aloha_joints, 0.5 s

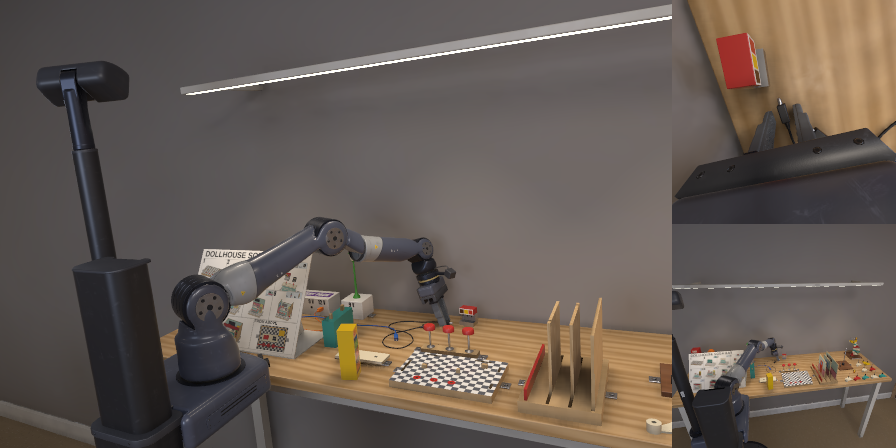R joints 28 81 22 -16 70 67, 657 -380 15, -1 -29 -96, -100 0 1, 28. Torso joints 593. Base. Camera -827 -892 618, 85 49 -18, 48 -87 -10
[0.485, 1.412, 0.389, -0.282, 1.219, 1.167, 0.25, 0.593, 0.000, 0.000, 0.000]

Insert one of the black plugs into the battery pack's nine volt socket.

[0.487, 1.413, 0.388, -0.282, 1.217, 1.165, 0.00, 0.592, 0.000, 0.000, -0.001]
